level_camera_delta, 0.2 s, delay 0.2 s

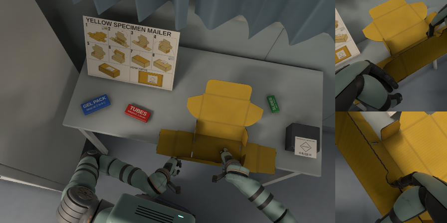R 243 1250 226, 1 99 -11, -3 11 99, 81, tips 12 -15 100, 18 89 104, 3 90 105. L 48 1226 199, 38 93 -3, -17 3 -98, 10, tips 13 -29 103, 18 -50 104, 3 -54 104. Base. Camera 2070, 0 94 35, 100 0 0

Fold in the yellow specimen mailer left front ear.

R500507499496500501500t500501500i500500500m502502501 L521499538500501500506t500504501i500496501m500500501 B500500500
